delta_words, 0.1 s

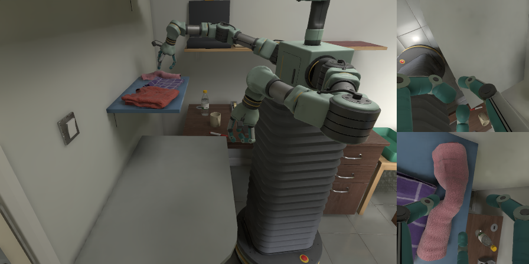R -228 316 1477, -39 89 24, 37 -8 92, 82, tips 0 -49 147, 42 25 147, -43 25 147. L 125 428 727, -27 95 15, -96 -25 -14, 10, tips 0 0 146, 16 -10 108, -17 -10 108. Base. Camera 1543, -1 48 88, 100 2 0

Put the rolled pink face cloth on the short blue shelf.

R right 7 up 15 close 1t500499499i500500500m500501500 L right 0 open 1t500501501i500500500m501500501 B500500500
